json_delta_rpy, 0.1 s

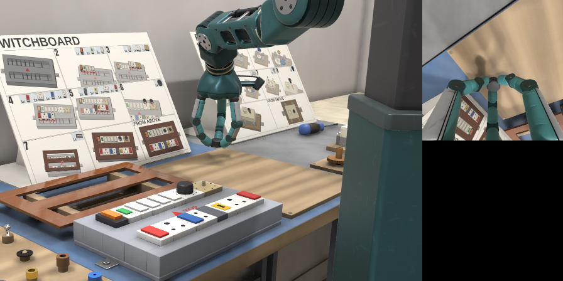R 545 179 47, 0 0 -100, -96 27 0, 20, tips 0 -16 152, 16 9 152, -17 10 152. Base. Camera -674 335 340, 97 -11 -23, -11 -99 4

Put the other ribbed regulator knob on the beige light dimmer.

{"arm": {"position": {"x": -18.2, "y": 3.1, "z": 15.3}, "rotation": {"roll": -0.2, "pitch": 0.0, "yaw": -0.7}, "grip": 0.03}}
